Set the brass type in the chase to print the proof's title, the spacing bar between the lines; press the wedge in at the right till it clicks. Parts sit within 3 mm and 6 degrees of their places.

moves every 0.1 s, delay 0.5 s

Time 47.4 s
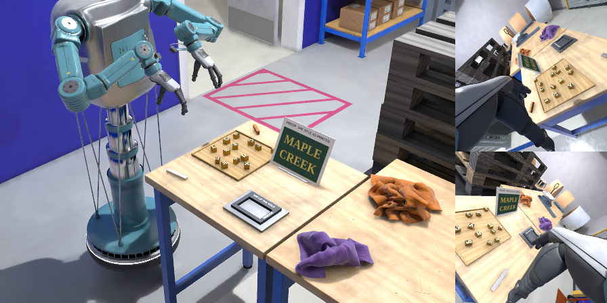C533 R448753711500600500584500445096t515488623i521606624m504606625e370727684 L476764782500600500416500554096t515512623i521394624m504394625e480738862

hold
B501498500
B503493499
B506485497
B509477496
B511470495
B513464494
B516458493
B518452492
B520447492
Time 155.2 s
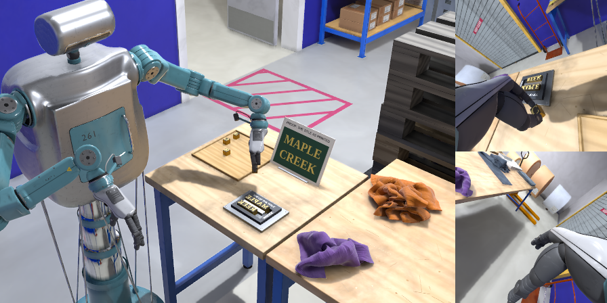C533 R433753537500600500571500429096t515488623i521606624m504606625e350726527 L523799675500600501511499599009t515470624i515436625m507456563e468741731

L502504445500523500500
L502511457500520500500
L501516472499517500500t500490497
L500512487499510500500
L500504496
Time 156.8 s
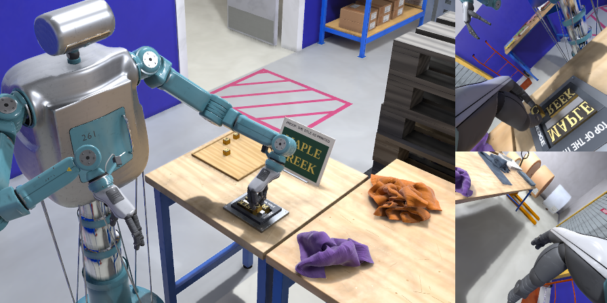C533 R432753537500600500571500429096t515488623i521606624m504606625e350726527 L524807634495600495571507570009t515470624i515436625m507456563e490744684

L499501501507500494500
L497503499508500492500
L496504499508500492500
L497504500506499495500
L497503501
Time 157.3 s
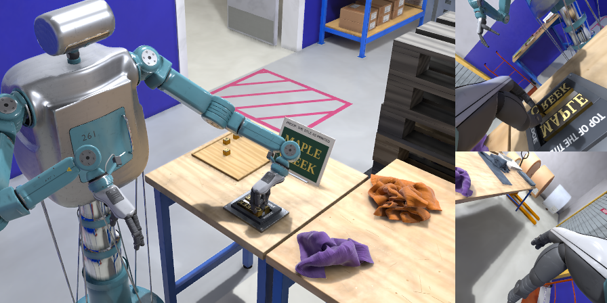C533 R432753537500600500571500429096t515488623i521606624m504606625e350726527 L525811634489599489571516569009t515470624i515436625m507456563e491743680

hold
L499501501
hold
hold
hold
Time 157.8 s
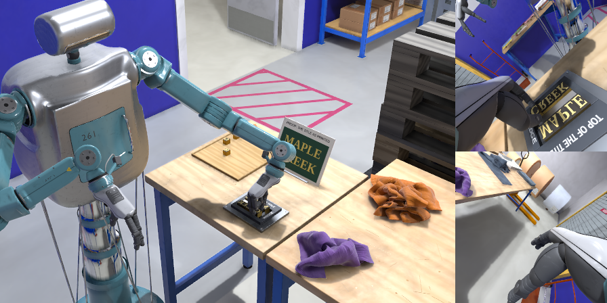C533 R432753537500600500571500429096t515488623i521606624m504606625e350726527 L524812634500600501571499570009t515469624i515436625m507456563e488746686

Lt500495499i501506499
Lt499500500i500501500
Lt500501500i500499500
Lt500502500i500499500
Lt501502500i500498500
hold
L500500500
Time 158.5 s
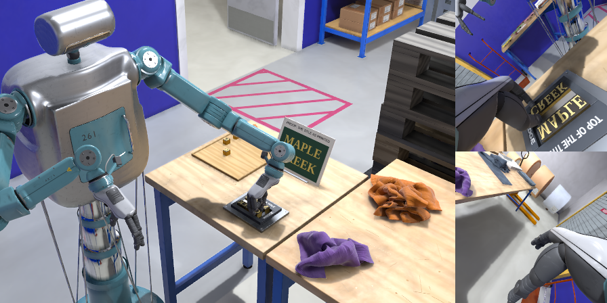C533 R433753537500600500571500429096t515488623i521606624m504606625e350726527 L524813634500600501571499570009t514469624i515435625m507456563e488746686

hold
L500497500t500502500
L500491500
L500483501500497500500t500507500i500496500m500500502
L500476501499490500500t500511500i500490500m500501506
L500475510499482500500t501515500i500485500
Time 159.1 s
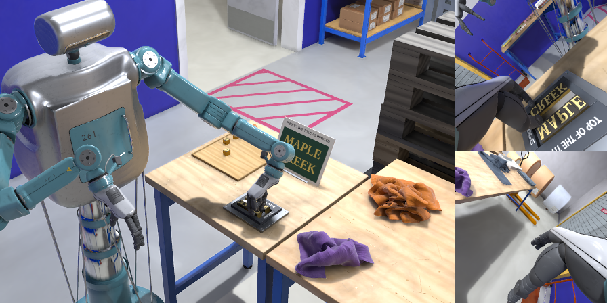C533 R432753537500600500571500429096t515488623i521606624m504606625e350726527 L524813635500600501571499570013t514472624i515432626m507456563e488746686

L501479524500474500500t501517500i500483500m499500506
L501486535500469500500t501516500i501485500m499500505
L501492541500468500500i500491500m499500505
L501496543499467500500m500500503
L501498543499467500500
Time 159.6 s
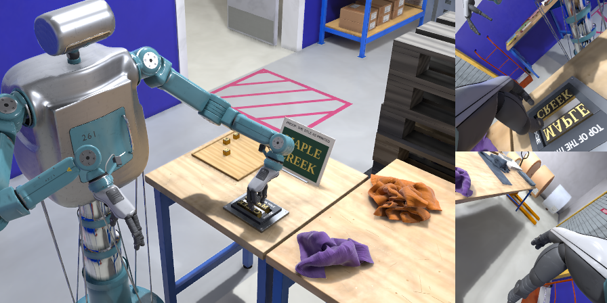C533 R432753537500600500571500429096t515488623i521606624m504606625e350726527 L524804636500600500561500579027t514482624i515423626m507457568e487746696

L500500543500467500500
L500501543500467500500
L501501544500467501500
L501501544500467501500
L501501544501467500500
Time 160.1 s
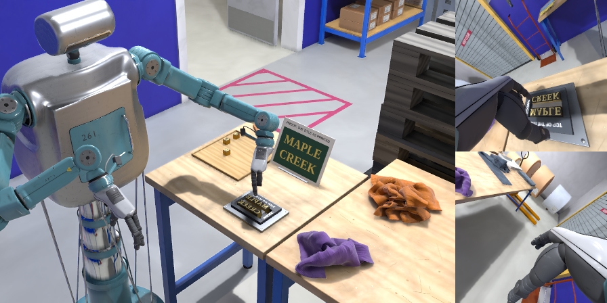C533 R432753537500600500571500429096t515488623i521606624m504606625e350726527 L525799657500600500507500600050t515498624i515409626m506456574e474743724

L501501543501467500500
L501500543500467500500
L501500543500467500500
L501501543500467500500
L500501543501467500500
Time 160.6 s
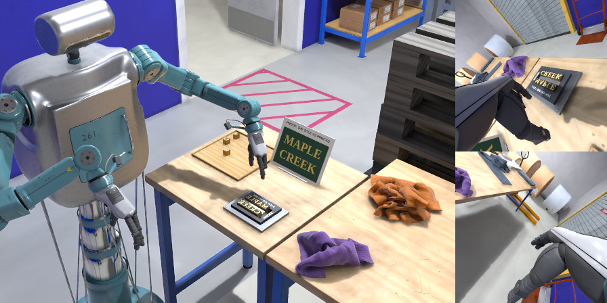C533 R432753537500600500571500429096t515488623i521606624m504606625e350726527 L525799680500600500449500586051t515498624i515409626m506456574e455741738

L501500543501467500500
L501500543500466500500
L501500543500466500500
L501501542501467500500
L502501542501467500500
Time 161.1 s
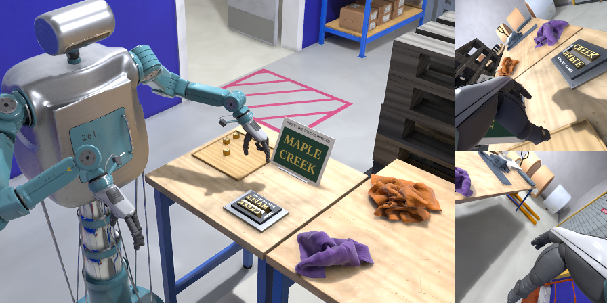C533 R432753537500600500571500429096t515488623i521606624m504606625e350726527 L526799703500600500409500541051t515498624i515409626m506456574e438746739

L502500542500467500500
L502500543500467500500
L501501542501467500500
L501501542501467500500
L502500542500467500500
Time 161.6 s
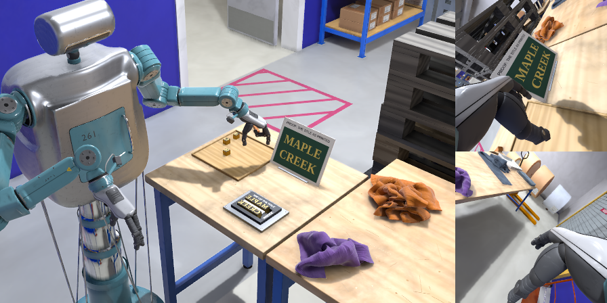C533 R432753537500600500571500429096t515488623i521606624m504606625e350726527 L527799726500600500402500481051t515498624i515409626m506456574e431754732

L503500542500467500500
L503500542500467501500
L502500542500467501500
L502501542501467500500
L502503542501467500500
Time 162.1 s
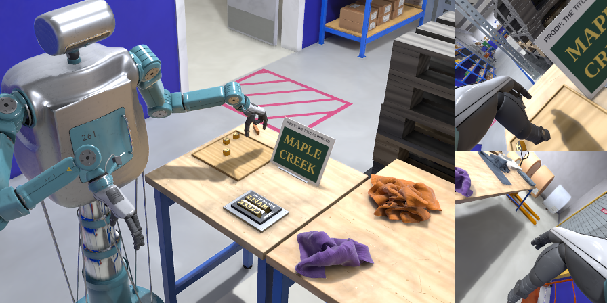C533 R432753537500600500571500429096t515488623i521606624m504606625e350726527 L527799749501600500430500428051t515498624i515409626m506456574e437759725

L503506542500467500500
L503512533500469501500
L503521520500472501500
L502520508501480500500
L501510502501491500500
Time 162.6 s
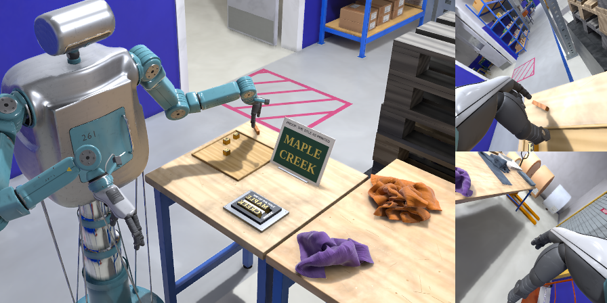C533 R432753537500600500571500429096t515488623i521606624m504606625e350726527 L528800771501600500484500401051t515498624i515409626m506456574e454756723

hold
L500500499500500500500
L501500499
L501502500
L501511500
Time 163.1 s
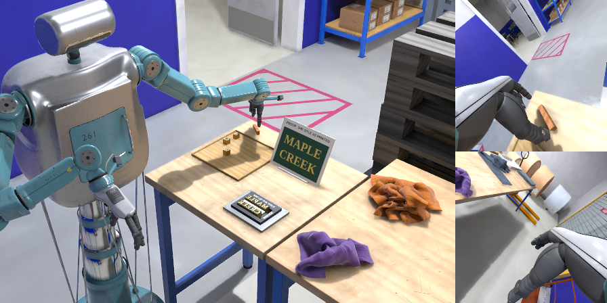C533 R433753537500600500571500429096t515488623i521606624m504606625e350726527 L529807781500600500525500403051t515498624i515409626m506456574e471747722

L502521500500499500500
L502521500
L501514500t500496500i501501499
L500508500t500495500i501503499
L499505500t500495500i500504500
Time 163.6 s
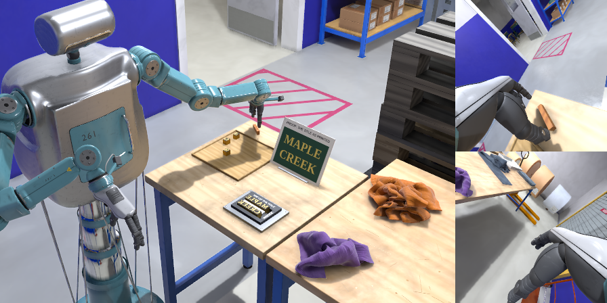C533 R432753537500600500571500429096t515488623i521606624m504606625e350726527 L529809781500600500525500403051t515498624i515409626m506456574e472747721

Lt500495500i500504500
Lt500499500i500502500
Lt500497500i500503500
Lt500495500i500506500
hold
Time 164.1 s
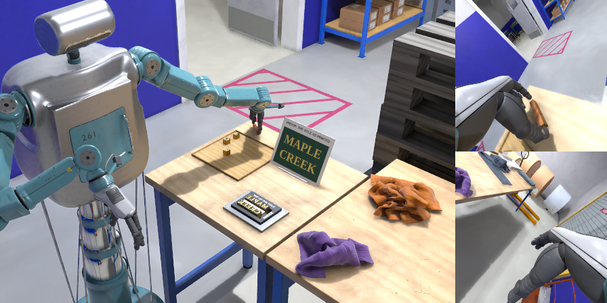C533 R432753537500600500571500429096t515488623i521606624m504606625e350726527 L529816781500600500526500403045t515494624i516412625m506456574e477743720

Lt500495500i500505500
Lt500497500i500503500
Lt500493500i500507500m500500498
Lt501488499i501512499m500500497
Lm500500497
L500498500t501487499i501513499m500500497
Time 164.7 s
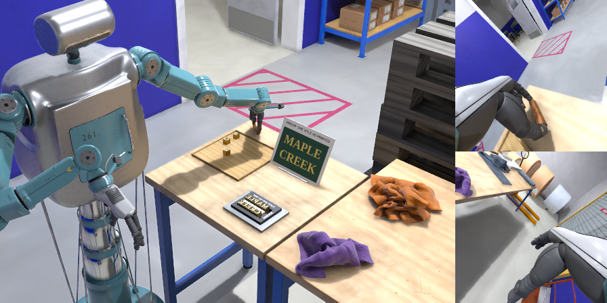C533 R432753537500600500571500429096t515488623i521606624m504606625e350726527 L529816781500600500526500403037t515489624i515418625m506456574e477743720

L500487500m500500497
L500475498500501500500m500500497
L500465489500505500500m500500497
L500463478500508500500
L500472463500510500500m500500497e474522495
L501484452500511500500
L501494447500511501500m500500497
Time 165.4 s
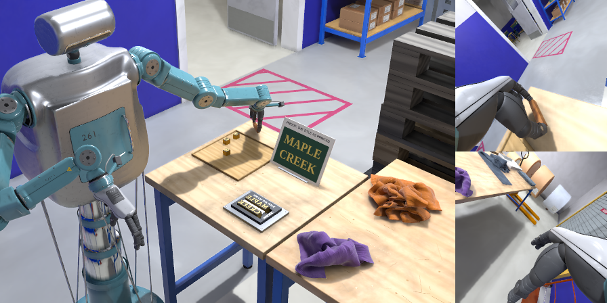C533 R433753537500600500571500429096t515488623i521606624m504606625e350726527 L529811781500600500526500403036t515489624i515419625m506456569e473746721

L501499445499510501500
L501501445499510500500
L502501445499511500500m500499499
L502501445499511500500
L501500445500510501500
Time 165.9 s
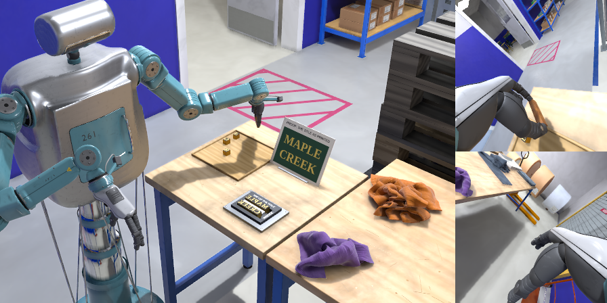C533 R432753537500600500571500429096t515488623i521606624m504606625e350726527 L529799761500600501508501400036t515489624i515419625m506456565e460758717

L501500446500510501500e495508485
L501501446499510500500
L501501446499510500500
L501501446499510500500
L502500446500511500500
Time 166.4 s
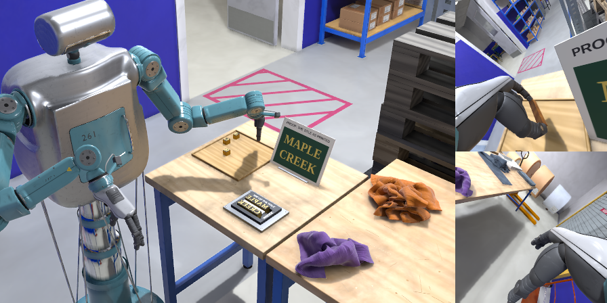C533 R432753537500600500571500429096t515488623i521606624m504606625e350726527 L529799732500600501490501401037t515489624i515419625m506455563e454765707

L501500446500511500500
L501500446499510500500
L501501447499510500500e505501481
L501501446500510501500
L501500447500510501500
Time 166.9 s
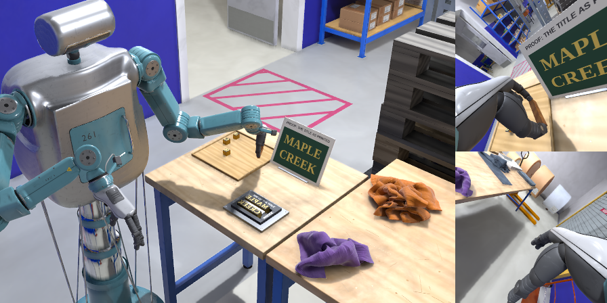C533 R432753537500600500571500429096t515488623i521606624m504606625e350727527 L530799704500600501471501404037t515489624i515419625m506455563e453768697

L501500446499511500500
L501500446499511500500
L501501446500510500500
L501501446500510500500
L501502446499511500500
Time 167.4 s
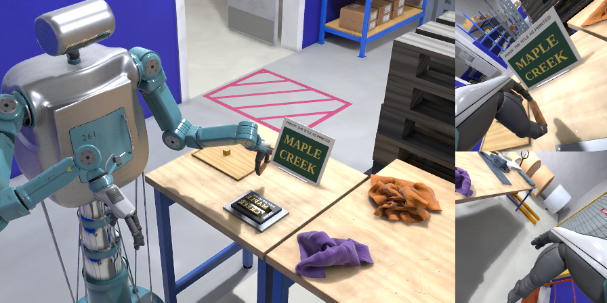C533 R432753537500600500571500429096t515488623i521606624m504606625e350727527 L530799675500600501454501411037t515489624i515419625m506455563e455769686

L501505449499510500500
L500513461500509500500
L500518476500507500500
L501514490499504500500
hold
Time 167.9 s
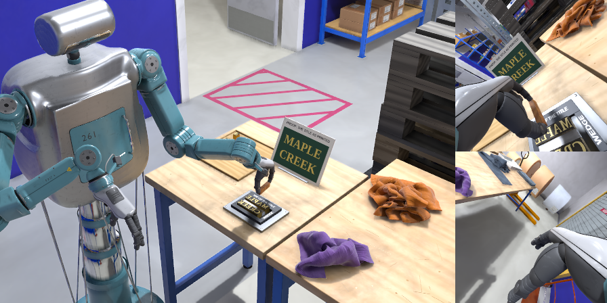C533 R432753537500600500571500429096t515488623i521606624m504606625e350727527 L530800646500600501437501422037t515489624i515419625m506455563e458767671

L500501500
hold
hold
L500505500
L500510500
